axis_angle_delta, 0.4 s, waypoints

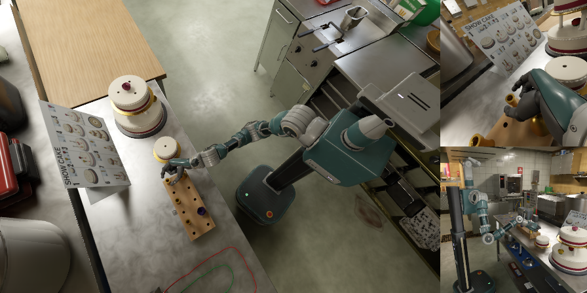R 499 -447 917, 84 7 -54, 8 -100 0, 23, tips 15 20 124, 15 74 126, 6 44 74, -10 41 66, -21 39 59. Base. Camera 567 -173 1822, -35 -21 -91, -65 75 8

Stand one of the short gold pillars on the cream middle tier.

position: 0.0 0.0 0.0; gripper: 1.5; thumb: 0.0 0.5 0.0; index: 0.0 -0.6 0.0; middle: 0.0 0.0 0.0; ring: 0.0 0.0 -0.1; little: 0.0 0.0 0.0
